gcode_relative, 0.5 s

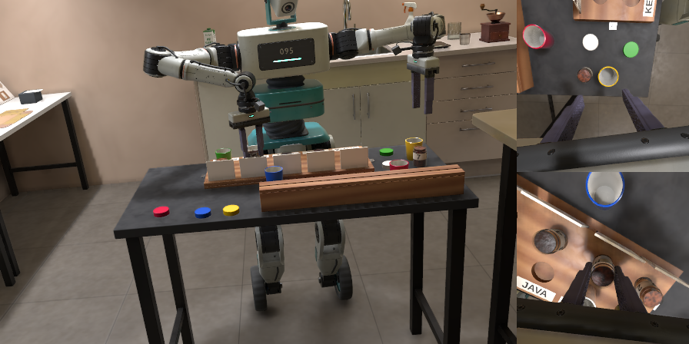R 367 -165 67, 0 0 -100, 27 -96 0, 41. L 401 400 184, 0 0 -100, -100 -9 0, 74. Base. Camera 1979 -220 642, -93 4 -36, 8 99 -10

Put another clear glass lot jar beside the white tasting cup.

T1 G91 G1 X-0.9 Y-0.2 Z-16.6 A0.0 B0.0 C0.0 S31.6
